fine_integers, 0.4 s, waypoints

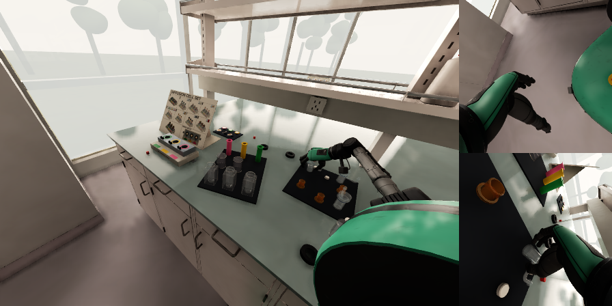R 418 -749 882, 22 -36 -90, 86 52 0, 46, tips 15 16 124, 24 77 125, 6 77 125, -10 40 67, -21 39 60. L 131 312 419, -13 16 -98, -99 7 14, 96, tips 15 12 123, 21 -106 124, 4 -106 125, -13 -107 122, -28 -104 102. Base. Head -32 28. Camera 122 -48 1343, 70 -47 -54, -53 -85 5
41764,-74919,88175,13476,23869,-2962,4592,1515,1636,12430,2372,7747,12542,649,7711,12513,-975,4025,6662,-2144,3895,5995,13097,31234,41871,-21133,22833,3264,9600,1505,1203,12307,2108,-10570,12422,399,-10624,12529,-1253,-10689,12155,-2814,-10439,10221,0,0,0,-5578,4897

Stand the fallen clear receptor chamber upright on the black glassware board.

41766,-74922,88016,13477,23863,-2978,3314,1515,2437,12430,2372,6897,12542,649,6911,12513,-983,4103,6604,-2067,3902,5958,13100,31239,41867,-21134,22833,3264,9600,1501,1201,12308,2111,-10566,12423,400,-10620,12530,-1255,-10689,12155,-2816,-10437,10223,-23,-14,0,-5578,4897
